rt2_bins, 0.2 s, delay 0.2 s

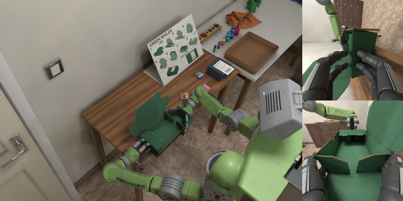R 518 -76 812, -1 97 -22, 100 1 0, 126, tips 19 -87 140, 18 91 138, -18 80 144, -18 -77 145. L 515 135 847, 2 -97 -26, -1 26 -97, 20, tips 18 18 146, 18 -18 146, -18 -18 146, -18 18 147. Base. Camera -10 659 2182, 42 -45 -79, -72 -69 0

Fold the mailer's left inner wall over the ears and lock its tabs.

0 128 127 127 128 128 128 0 128 128 128 128 128 128 128 128 128 128 119 124 128 128 128 128 128 128 215 128 128 128 128 128 128 128 128 128 128 129 128 128 128 128
